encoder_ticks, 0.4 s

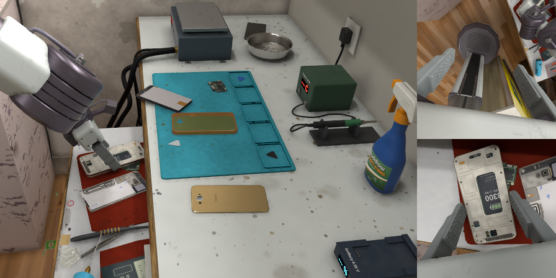R joints 34 36 -76 90 -36 -64 131, 468 -222 19, 40 -20 -89, -42 -91 1, 75. L joints 120 1 -89 128 -71 24 -139, 307 -32 448, 0 0 -100, 0 -100 0, 104. Torso joints 812. Camera -53 -856 676, 66 45 -60, 59 -81 5
2433,2453,1185,3073,1634,1315,3536,75,3419,2061,1032,3506,1240,2325,471,104,812

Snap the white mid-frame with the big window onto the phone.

2433,2454,1182,3072,1639,1317,3534,90,3419,2061,1033,3507,1240,2325,472,104,812
